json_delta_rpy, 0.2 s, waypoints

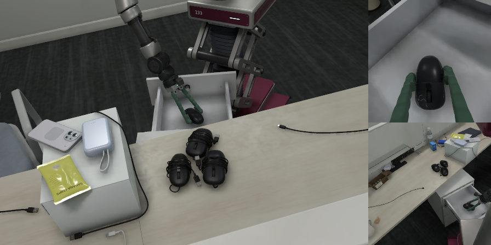R 441 52 571, 9 59 -80, 99 -16 0, 57. Camera 1297 636 1514, -58 -44 -69, -51 85 -11

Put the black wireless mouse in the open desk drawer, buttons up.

{"arm": {"position": {"x": 0.0, "y": 0.2, "z": -1.4}, "grip": 0.49}}
